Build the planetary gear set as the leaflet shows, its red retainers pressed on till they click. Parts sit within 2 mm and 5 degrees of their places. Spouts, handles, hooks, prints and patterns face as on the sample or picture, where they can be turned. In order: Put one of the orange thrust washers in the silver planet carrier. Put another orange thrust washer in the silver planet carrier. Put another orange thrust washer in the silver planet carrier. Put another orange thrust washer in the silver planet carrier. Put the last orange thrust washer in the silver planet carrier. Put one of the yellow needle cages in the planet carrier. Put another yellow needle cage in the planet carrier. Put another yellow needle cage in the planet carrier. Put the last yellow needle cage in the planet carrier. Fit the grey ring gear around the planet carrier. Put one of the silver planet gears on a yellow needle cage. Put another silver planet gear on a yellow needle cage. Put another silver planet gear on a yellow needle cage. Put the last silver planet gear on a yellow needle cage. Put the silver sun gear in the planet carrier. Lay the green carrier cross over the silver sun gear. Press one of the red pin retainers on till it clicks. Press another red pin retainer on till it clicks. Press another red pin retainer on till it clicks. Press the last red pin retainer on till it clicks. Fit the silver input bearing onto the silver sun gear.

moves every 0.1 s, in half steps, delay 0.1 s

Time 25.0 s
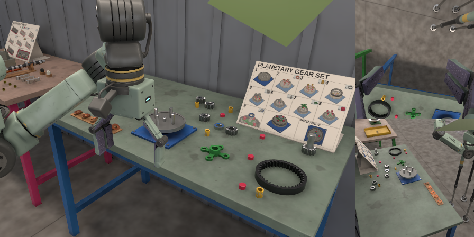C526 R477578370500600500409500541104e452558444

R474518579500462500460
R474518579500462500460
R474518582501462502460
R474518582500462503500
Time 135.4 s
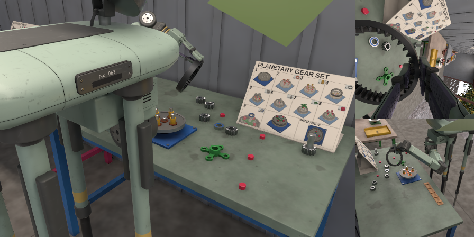C526 R516578538580553470550415482016e411598517

R402528458500468503500
R401532460499468502500
R403536461499470502500
R413544464502472501500
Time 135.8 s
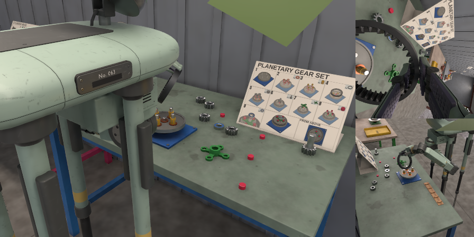C526 R496585529584553490552415494016e391607494

R427552468500474503500
R456554481499484502500
R484546494
R499530502
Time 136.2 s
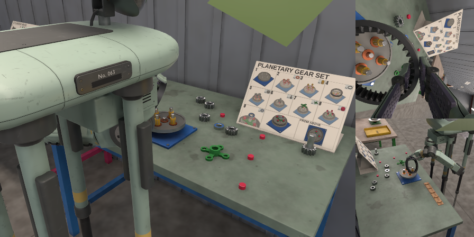C526 R484596524585552504552415503016e382620472

R500514500
R497502500
R497500500
hold
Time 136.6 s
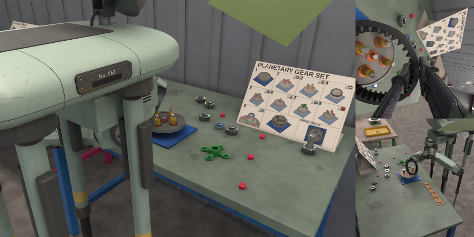C526 R484600524585553503553415502016e383623471

hold
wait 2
R497500500
R498504499
R503508500501500506500
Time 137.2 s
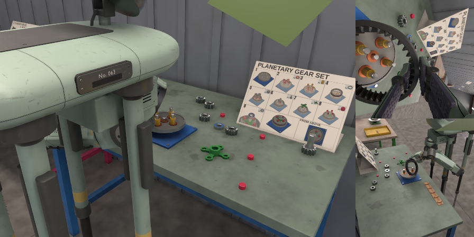C526 R484601524585553503553415502016e383624471

R510508500500500513500
R516508500500500518500
R520510498499500523500
R526514500498500527500
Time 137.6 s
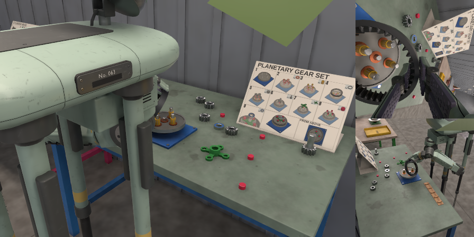C526 R486603524580560503560420502016e382620473

R533520501499500533500
R533524501499500536500
R533526501499500536500
R531528500499500536500
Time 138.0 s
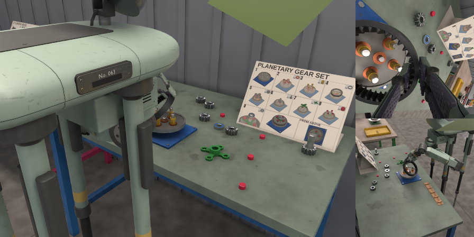C526 R493608525563578502578437503016e384603481

R530532501498500537500
R528534500498500537500
R526534500499500536500
R521536499499500536500
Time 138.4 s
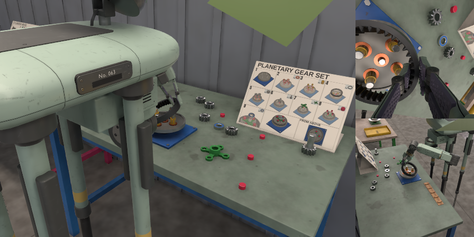C526 R500616525540592501592460504016e392584493

R520538501499500536500
R517540501499500536500e565454554
R513540500500500534500e565480559
R508532499500500528500e557496553
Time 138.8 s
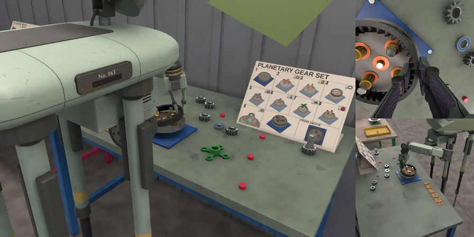C526 R504625525514599500599486505016e405571504

R506522499499500520500e541504539
R503514500500500513500e525510526
R503508500501500508500e517512520
R501504498501502506500
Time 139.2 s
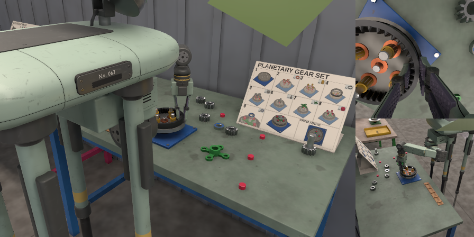C526 R505630525500600500600500505016e415571513

R500502500
hold
hold
R500500500500500500510
R500500500500500500508
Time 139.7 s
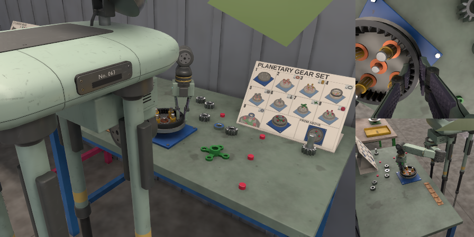C526 R505631525498600500600502505016e417572514

hold
hold
hold
hold
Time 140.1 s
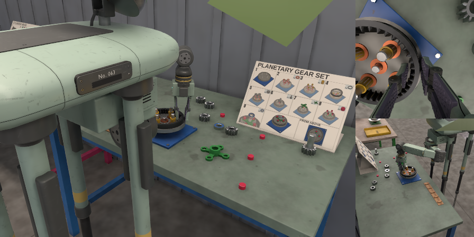C526 R505631525498600500600502505024e417572514

R500480500
R502456501498500499537
R509434510498502499500
R522430524500506500500
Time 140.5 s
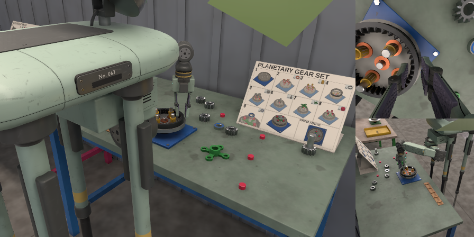C526 R505625526498600499600502504027e417570514

R546462548500510500500
R565500569500512500500
R573528578501512498500
R573538578501512498500
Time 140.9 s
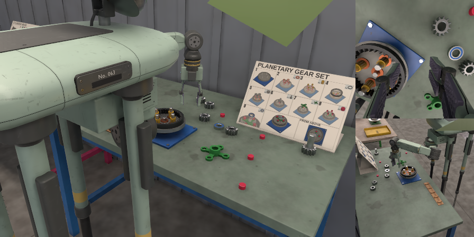C526 R516619537498600499600502497059e426567518

R568546575501512498500
R562552567501512498500
R543552546503508497500
R525548526503506497500
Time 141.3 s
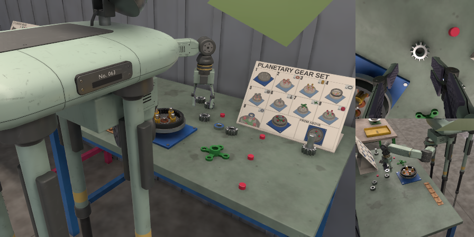C526 R529628551499600499599501489061e441573527

R509532510
R502514504
hold
R500502500500500500500
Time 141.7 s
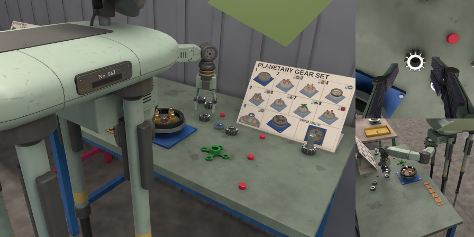C526 R531634553500600500599500487061e444577529

hold
hold
R500508500500516500500
R502516501500530500500
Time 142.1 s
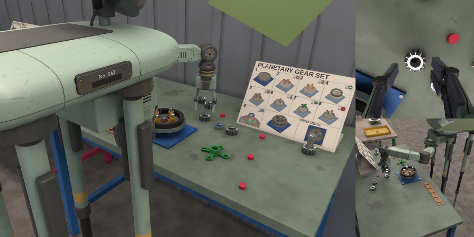C526 R531634553500600500599500486061e444577529

R502520501500538500500e501524508
R503520500500536500500
R501522498500524500500
R500522500502512501500
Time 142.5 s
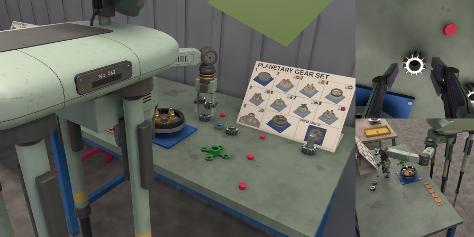C526 R531638553500600499592500461061e444581531

R499514502
R500506500500500500500
hold
R500500500500500500475
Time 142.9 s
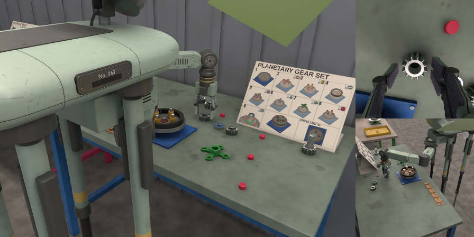C526 R531641553499600500591500459061e444582531

hold
hold
hold
hold
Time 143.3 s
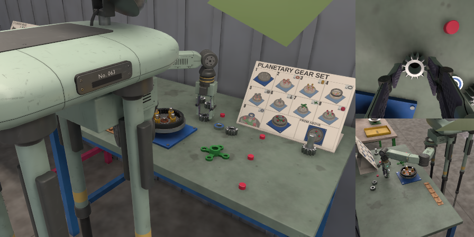C526 R531641554499600500591501458049e444582531

hold
hold
hold
R500482500
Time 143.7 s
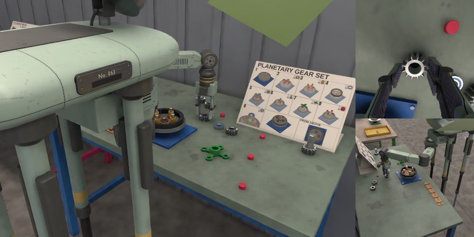C526 R531641554499600500591501458048e444582531

R497464497
R481444489500498500500
R464434481
R448436472
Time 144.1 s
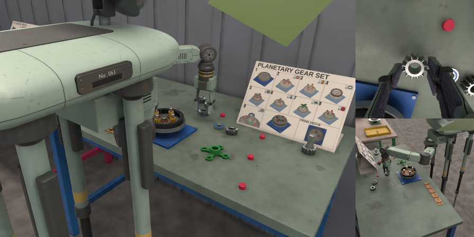C526 R529633552500600500591500459048e443579530

R436440465500498500500
R427444460
R425448459497498500500
R424452457
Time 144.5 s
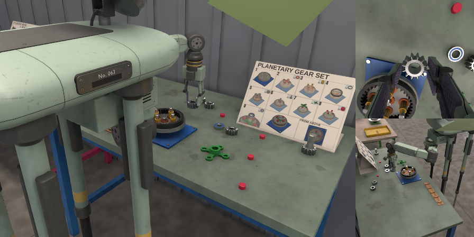C526 R515620544500600501592500460048e430573523

R425458459499498502500
R425464459e436498455
R430474463499498502500
R449496473
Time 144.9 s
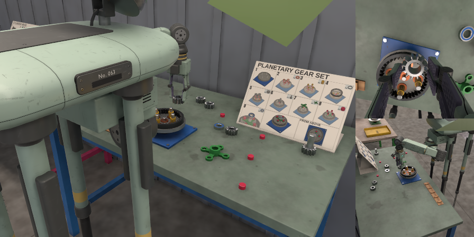C526 R499612536500600501592500461048e416570513

R473516485
R489520494
R497512497
R500506500
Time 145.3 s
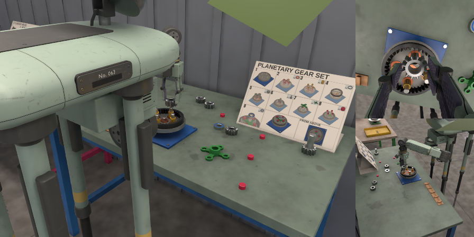C526 R494614533500600500592500462048e409573509

hold
hold
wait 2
R500502500
R500506500
